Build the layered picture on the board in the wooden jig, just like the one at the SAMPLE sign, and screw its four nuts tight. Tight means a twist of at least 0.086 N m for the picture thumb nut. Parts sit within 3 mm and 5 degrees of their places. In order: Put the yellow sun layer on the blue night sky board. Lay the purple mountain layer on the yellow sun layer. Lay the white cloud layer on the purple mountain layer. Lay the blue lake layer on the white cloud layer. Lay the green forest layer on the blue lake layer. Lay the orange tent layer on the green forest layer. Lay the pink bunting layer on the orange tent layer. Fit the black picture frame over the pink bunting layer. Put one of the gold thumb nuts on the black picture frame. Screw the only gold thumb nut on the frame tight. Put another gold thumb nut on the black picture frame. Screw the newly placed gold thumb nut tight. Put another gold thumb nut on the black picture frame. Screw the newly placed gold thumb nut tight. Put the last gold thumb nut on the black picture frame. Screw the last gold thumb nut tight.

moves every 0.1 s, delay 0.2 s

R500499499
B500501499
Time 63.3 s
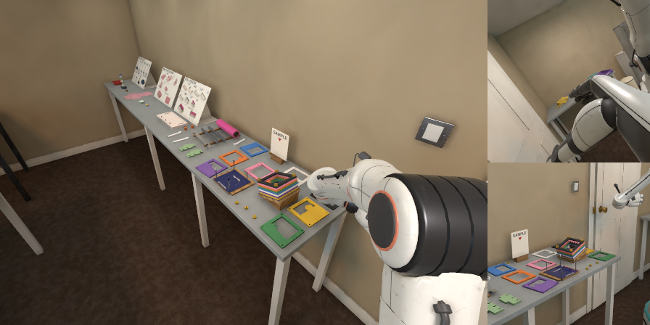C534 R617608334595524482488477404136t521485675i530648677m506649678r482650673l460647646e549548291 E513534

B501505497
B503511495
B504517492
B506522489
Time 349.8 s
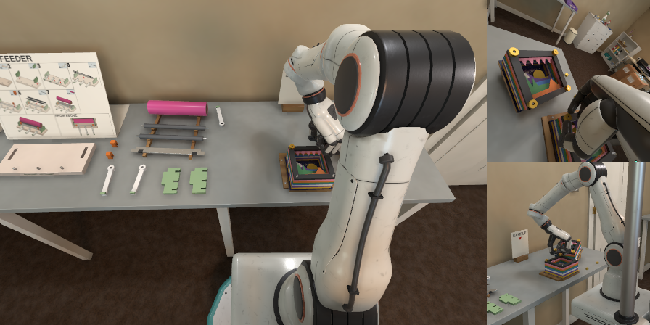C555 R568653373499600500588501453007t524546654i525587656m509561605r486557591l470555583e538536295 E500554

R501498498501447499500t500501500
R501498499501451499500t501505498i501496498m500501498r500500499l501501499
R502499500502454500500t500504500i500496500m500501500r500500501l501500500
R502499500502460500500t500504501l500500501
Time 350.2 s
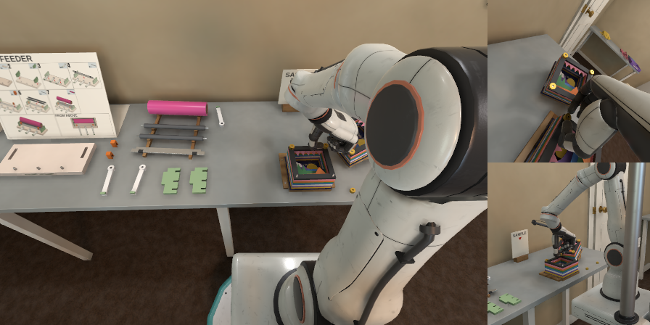C555 R569653373500600498592501540003t525549653i525585655m509562604r486558593l470556584e539530274 E500554

R501498499502469500500t499498501i500497501
R501498500502484500500t500501499i501498499r500500499l500500499
R501499500501500500500t501506497i502493496m500500496r500500496l501500496
R499500499501516500500t502512495i502490494
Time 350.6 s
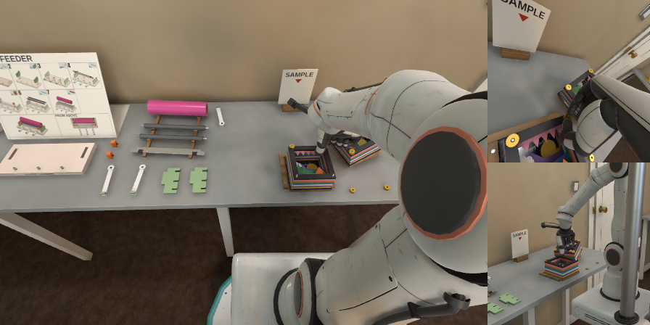C555 R570653373500600500571500570002t525549654i526583656m509562605r486557593l470556584e539529263 E500554

R498500499501530500500m500500495r499500496l501501496
R498500499500540500500t501511496i501490496m500500495r499500496l501501496
R497500500499546500500r500500496
R497500500499550500500t502511495i502490496m500500496r500501496l500501497
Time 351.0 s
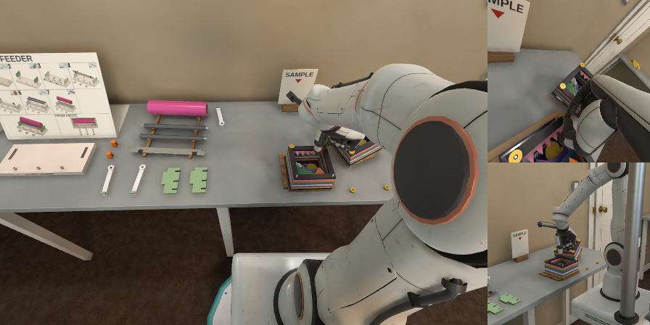C555 R569653373500600501596500528000t524551654i526582656m509562598r486557587l470557578e539529271 E500554

R498501501499553500500t502512495i502489495m500500496r500501496l500501497
R498501502498554501500
R499502502498557501500m500500496r500501496l500501497
R500502502499558501500t503511495i502490495m500501496
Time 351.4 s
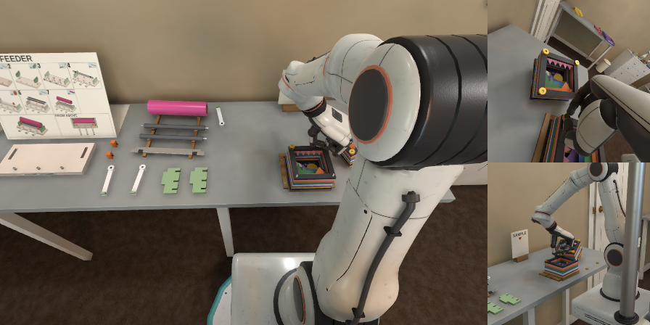C555 R568653373500600501586500449000t523552654i526582656m509562593r486558583l470558575e538535293 E500554

R500502501499557501500t503510495r500501497l500501498
R501502501499557501500t503509496i502491496m500502498r499502498l500501499
R502502501500557502500i501492496m500501499
R503502501501557502500r499502499
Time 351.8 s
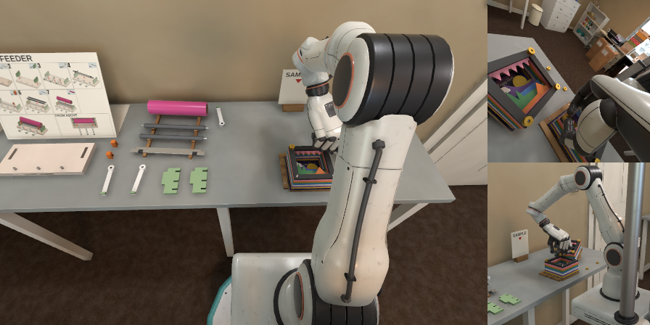C555 R568653374501600500515500401000t524551654i526581656m509564589r486560580l469559572e544545311 E500554

R503502500500556501500t502507497i501494497
R503502499500550502500t501503499i501497499r501500500
R503502498501542502500t501500500i500501500r500499500
R503502498501525501500t501499500
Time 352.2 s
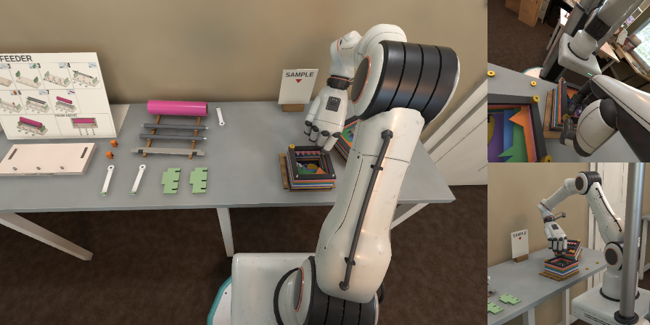C555 R568653374501600499440500420000t523551654i526581656m509564589r486560580l469560572e554549314 E500554

R502501498501507501500t501498500i500502500
R500500499502486501500t500497500i500502500
R500500499501469501500t500497500i500503500
R499500499500456500500
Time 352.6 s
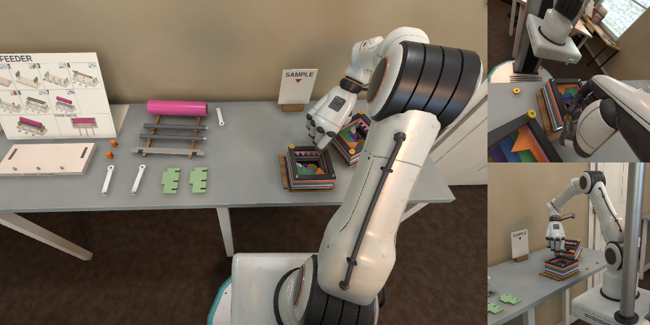C555 R568653374500600500442500419005t523548654i526584656m509564589r486560580l469559572e556548313 E500554

R499499499500447500500
R498498498500443499500m500499503r500499502l500499502
R499499498500442499500m500499508l500500504
R500499498499443498500m500499508r500498508l501499505
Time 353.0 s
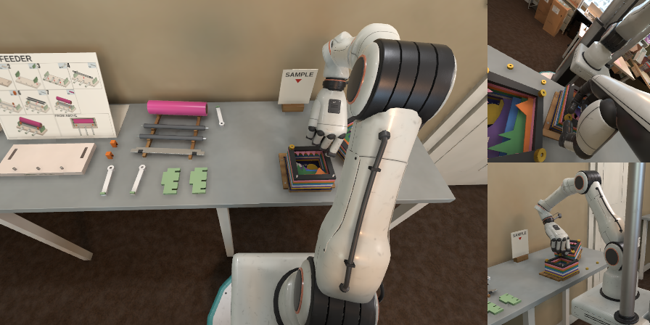C555 R568653373499600501518501402007t523547654i526586656m509563591r486559581l468559574e547546312 E500554

R500498498499443498500i499501500m500500509l502497508
R500498498500442499500t501500500m500499508
R501498497501443499500m500500503r500500503l501498504
R501498498501444499500m500500503r500500503l500500503
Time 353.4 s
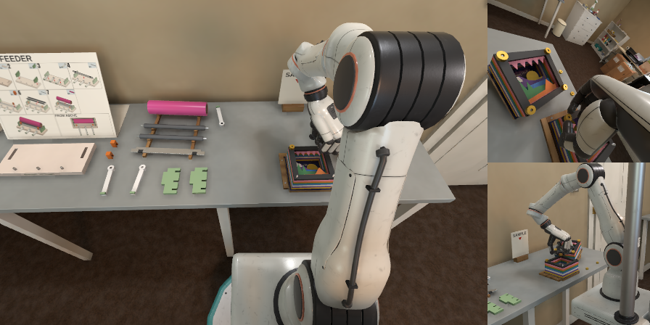C555 R569653373498600500587501451007t524547654i525587656m509562602r486557588l470556582e539537299 E500554

R501498498501444499500t500501500i500498500m500500503r500500505l500500503
R501498498501448499500t500502500i500498499r500500503l500500501
R502499499501452499500t500501501i500499500r500500502l501500501
R502499500502457500500t500504500i500495500
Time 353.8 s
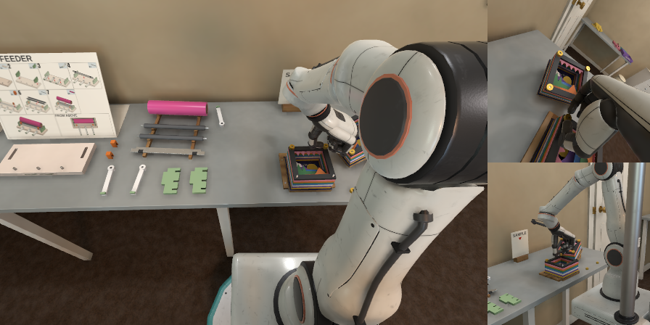C555 R569653373499600499598501522005t524548654i525586656m509562605r486557593l469556585e539530276 E500554

R501499500502463500500t500504500
R501498500502475500500t500499500i501495500
Rt501503498i501497497m499500499r500500499l500500498
R500499499501507500500t501508496i502493495m500500495r500500496l500500496
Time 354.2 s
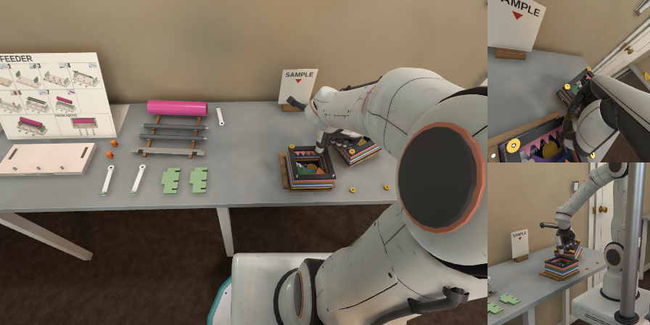C555 R570653373500600499571501571002t524549655i526583657m509562605r486557594l470556585e539529264 E500554

R499500498500522500500t502512495i502490494r500500496l501500496
R499500499500534500500t501510496i501491496m500500495r500500496l501501496
R498500500500543500500t501511496i501489496m500500496r500500496l501501496
R498500500500548500500m500500496r500501496
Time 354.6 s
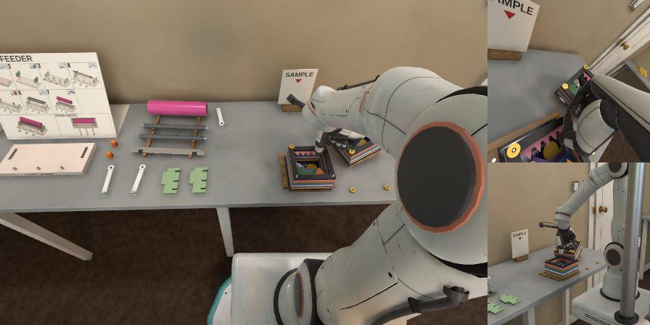C555 R570653373499600500589501546000t525551654i526582656m509562600r486557589l470556580e539529269 E500554

R498501500499552500500t502512495i502489495m500500496r500501496l500501497
R498501501498553500500m500500496r500501496l500501497
R498501502498556501500t502511495i502490495m500500496r500501496l500501497
R499502502499557501500t502510496i502491495m500500496r499501497l500501497
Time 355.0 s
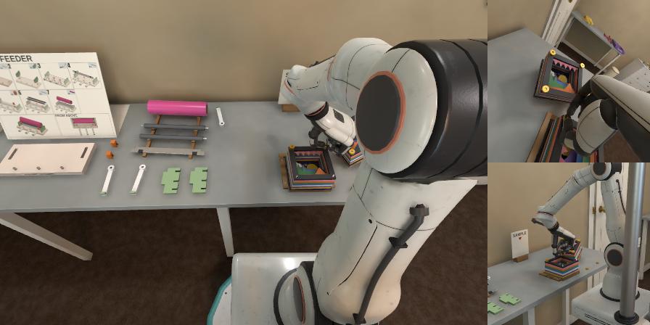C555 R569653372500600501596500471000t524552654i526582657m509562594r486558584l470558576e538534289 E500554

R499502502499558501500t502509496m500501497r499501497
R500502502499557501500m500502498r499502498l500501498
R501502502499558502500t501508496i501492495m500502498
R502502502500557502500r500502499
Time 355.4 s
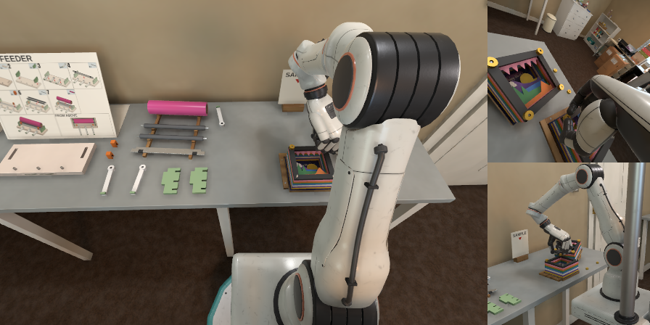C555 R568653373501600501539500408000t524552654i526582657m509563590r486559580l469559573e542544309 E500554

R502502501501557501500t502509496i502490495
R502501500501555501500t501505498i501494497
R502501500501547502500t500501500i500499500r500499500
R502501499501535502500t500499500i500501500
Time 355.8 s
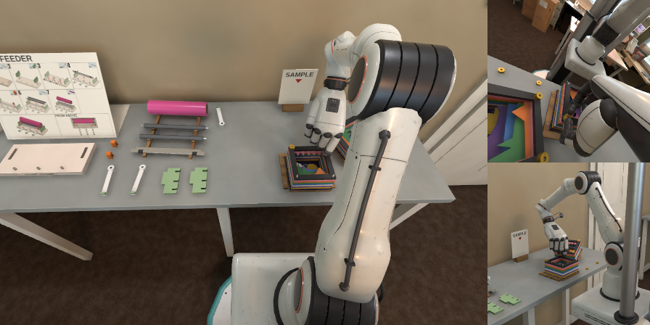C555 R568653374502600499447500415000t524552654i526582656m509564589r486561579l469559572e553549314 E500554

R502501499501517502500t501498500i500502500
R501501499t501498500i500502500m500500501
Rt500497500i499503500
hold
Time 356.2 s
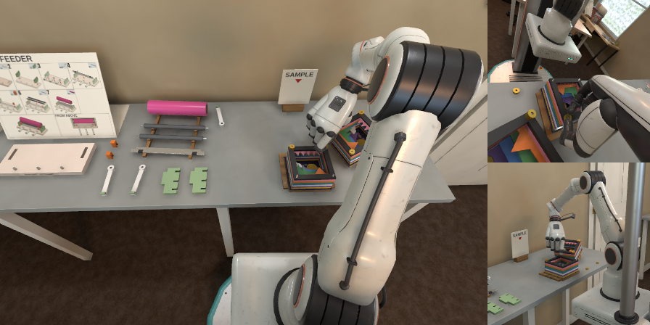C555 R568653374500600499429499429004t524549654i526584656m509564589r486560580l469559572e557548313 E500554

Rr500500501l500500501
Rt501499501m500498507r500500505l500499502
R500498498m500497511r500499505l501497507
Rm500498511r500498510l501498504
Rm500500503r500498507l501498507
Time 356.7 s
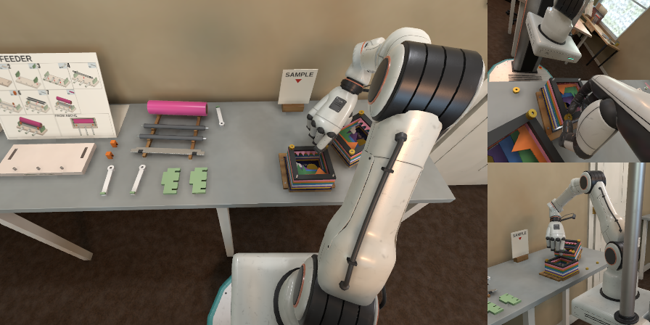C555 R568653374500600500430500429006t524547654i525587656m509562596r486559584l469558575e557548312 E500554

Rm500500503r500499506l501499506
Rm500500503r500500503l501499505
R500499499500499500500r500500503
R499499500500487500500m499501503l500500501
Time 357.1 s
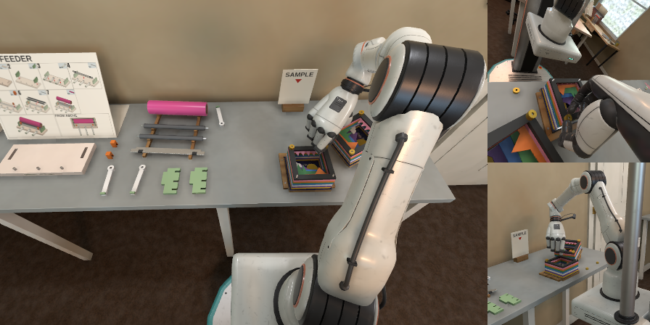C555 R568653374500600500430500429006t525547655i525587656m509561602r486557592l470556583e557548312 E500554

R499499500500471500500l500500501
R498499499500457499500
R498499498500447499500
R498499498500443499500
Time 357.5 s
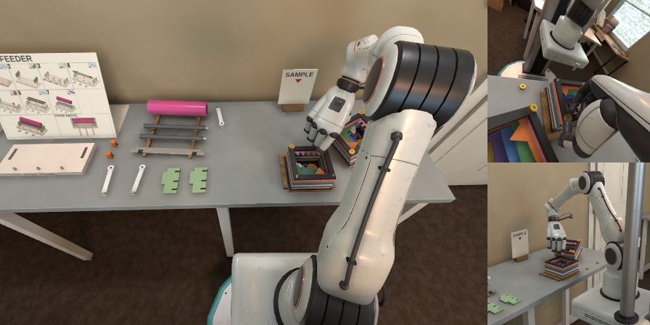C555 R568653374499600501463500407006t525547655i525587656m509562605r486557594l470555585e552549314 E500554

R499499498499442499500
R500498498499442498500
R500498498500443498500
R500498497500443499500
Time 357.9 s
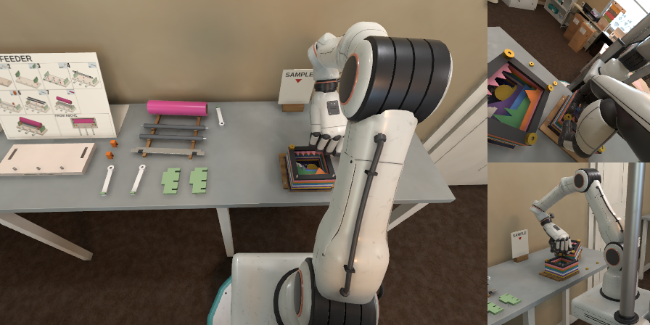C555 R568653373498600500537501407006t525547655i525587656m509562605r486557594l470555585e542543308 E500554

R501498497500442499500
R501498498501443499500
R501498498501445499500t500501500i500499500
R501499499501449499500
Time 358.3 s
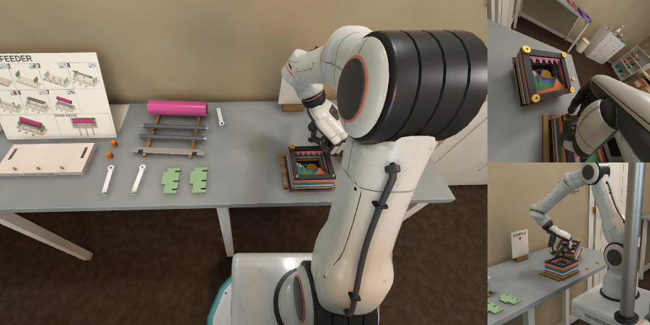C555 R569653373499600499595501470006t525547655i525587656m509562605r486557594l470555585e538533288 E500554

R502499499501451499500i501500500
R502499499502455500500t499504500i501495500
R501499499502461500500i500495500
R501498500502473500500t500504500i500495500
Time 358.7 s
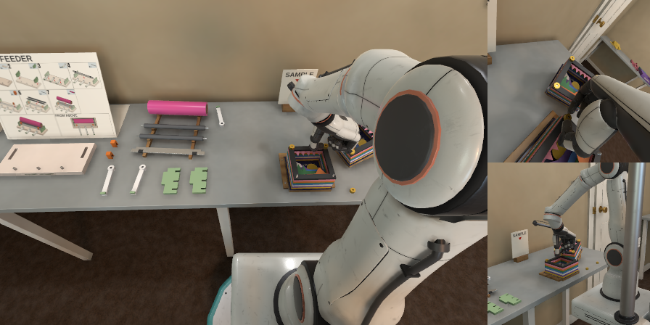C555 R570653373500600499586501552004t525549654i526586657m508562605r486557594l470555585e539529268 E500554

Rt501500499i500498498r500500499
R500499499501506500500t501504497i501493496m500500497r500501496l501501497
R499500499501521500500i501495497m500500495r500500496l501501496
R498500499500533500500t500502499i500497499r500500496
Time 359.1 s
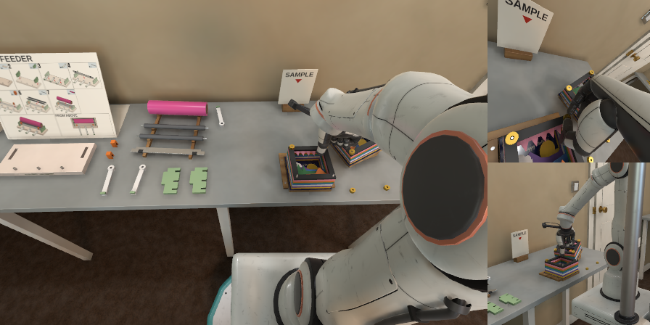C555 R570653373500600500574500567000t525551654i526583656m509562604r486557593l470556584e539529264 E500554

R498501499500542500500m500500496r500501497l500500497
R498501500499548500500
R498501500499551500500t501503499i501497499
R498501501499554500500t501504499i501496499m500500499r499500499
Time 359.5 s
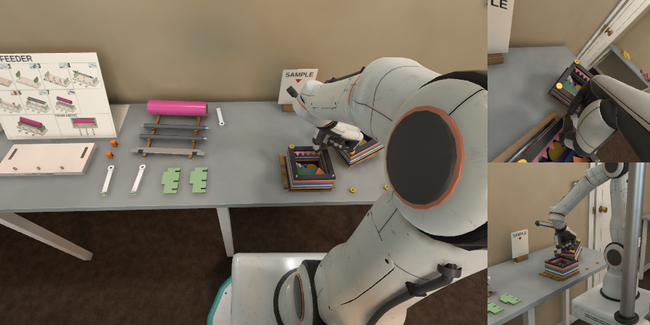C555 R569653373500600501599500513000t524551654i526582656m509562599r486558588l470556579e539530277 E500554

R498501501499556501500t501505499m500500499r499500498l500501499
R498502502498557501500t501506498i500495498m500500498
R499502502498556501500t501507497i500494497r500501498l500501498
R500502502499557501500t501507497i501493497m500501498r500501498
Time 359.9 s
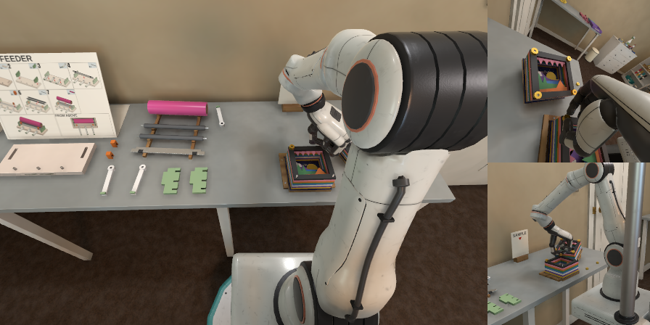C555 R568653373501600501576500435000t524551654i526582656m509562597r486558586l469557578e539538300 E500554

R501502502500557501500t501508497m500501498r500501498
R501503502500557502500
R502503501500557502500t502509496i502491496m500500498r500501498l501500498
R503502500501555502500t501506498i501494498m500500499r500500499l501500499
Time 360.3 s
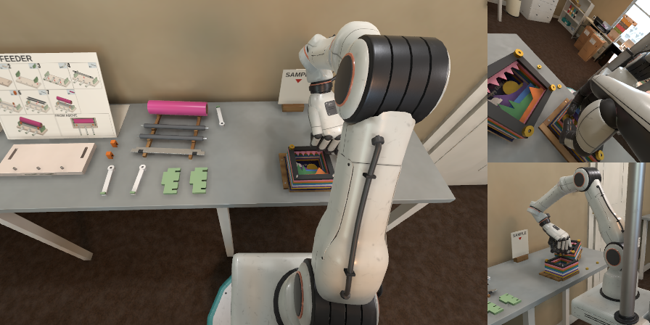C555 R568652374501600500498500400000t524552654i526582656m509563595r486559584l469558577e547547314 E500554

R503502500501547501500t500501500i500499500m500500501r500500501l500500501
R502502499501536502500t500499500i500501500
R501502498501519502500t500498500i500502500l500500501
R501501498501501501500t500497500i499503500
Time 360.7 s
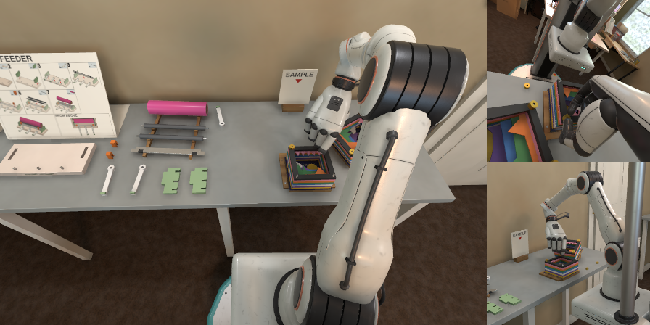C555 R568653374501600499433500426000t524551654i526582656m509563595r486559585l469558577e556548313 E500554

R500500499501481501500i499503500
R500500499501464501500t501498500
R499499499500453500500m500500503r500499503l500500502
R498499499500446499500t500499500
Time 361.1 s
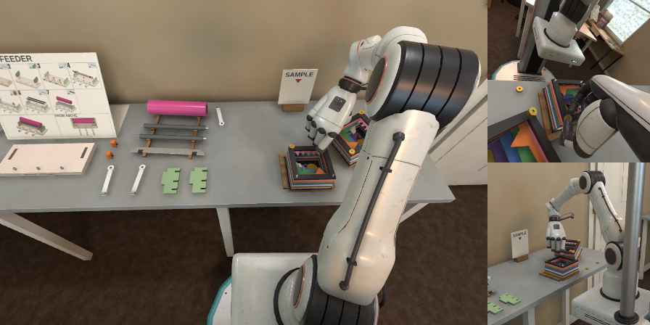C555 R568653374499600500445500416005t524548654i525586656m509563595r486559585l469558577e554549314 E500554

R498499498500442499500m500501505r500501504l500500502
R499499497499442498500m500500503r500500503l500500502
R500498498499443498500m500500503r500500503l501500502
R501498498500443499500m500500503r500500503l501500502
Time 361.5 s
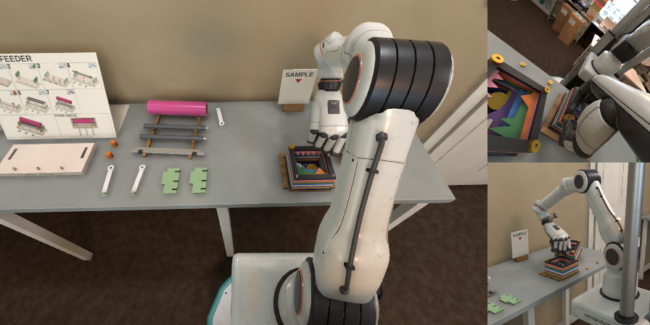C555 R568653373499600501524501403006t524547654i525587656m509563599r486559589l469558579e543544309 E500554

R501498498500443499500m500500503r500499502l501500502
R501498498500443499500m500500503r500499502l500499502
R501498498501444499500
R502499498501446499500m500499502r500499501l501498502
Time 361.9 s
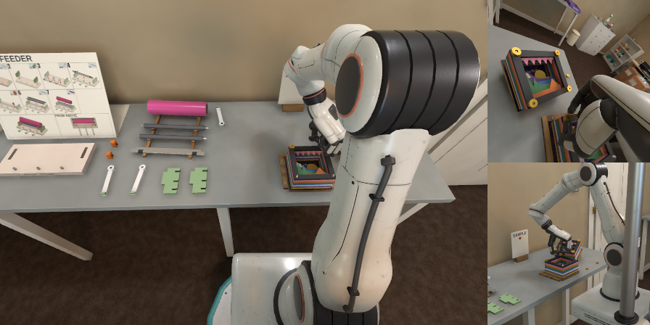C555 R569653373499600499594501467006t524547654i525587656m509562603r486558593l469557582e538534292 E500554

R501499498501448499500t500503499i500497499m500499501r500499500l501499501
R501499499502452500500t500502500i500498500m500500501r500499501l501499501
R502498500502458500500t500504501i500496501
R502498500502466500500i500496501
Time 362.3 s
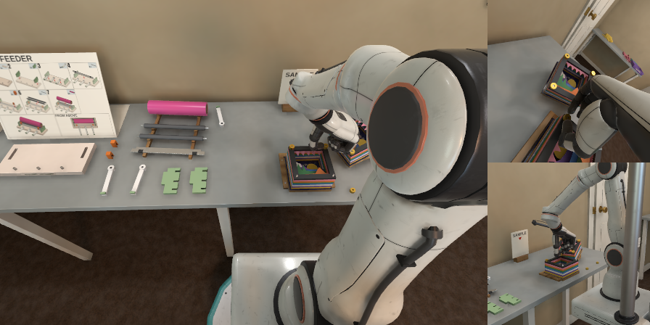C555 R569653373500600498593501536004t524548654i525585656m509561605r486557593l470556584e539529270 E500554

R501498500502480500500t500499501
Rt501502498i501496497m500500499r500501498l500501499
R500500499501511500500t501508496i502492495m500500496r500500496l501500496
R499500498500527500500t501511495i502490494m500500495r500500496l501501496
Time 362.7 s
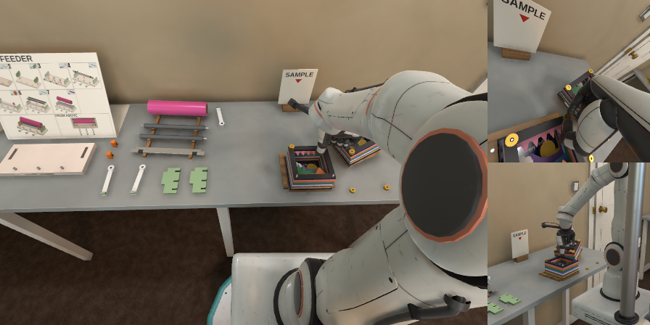C555 R570653373500600500571500571002t524550655i525583658m509562605r486557594l470555584e539529263 E500554

R498501499500538500500t501506497i501494497m500500495r500500496l501501496
R497501500500545500500t501508497i501493497m500500495r500500496l500501496
R498501500499550500500i501492497m500500496r500500496
R498501501499552500500t502509496m500500496r500501496l500501497
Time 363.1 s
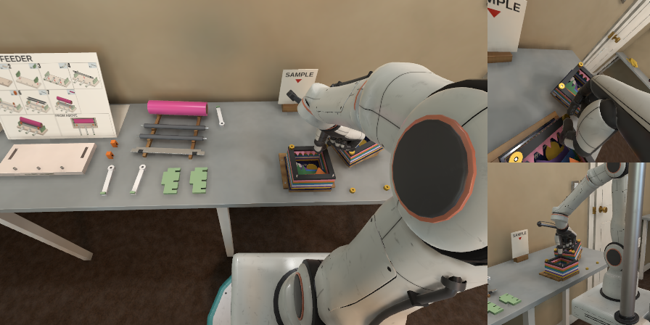C555 R570653372500600501594500534000t524551654i526582656m509562599r486557589l470557580e539530274 E500554

R498501502499554501500t502511495i502491496m500500496r500501496l500501497
R498501502498556501500t502512495i502490496m500501496l500501497
R499502502498558501500m500501497r499501497
R500502502499557501500m500501497l500501498
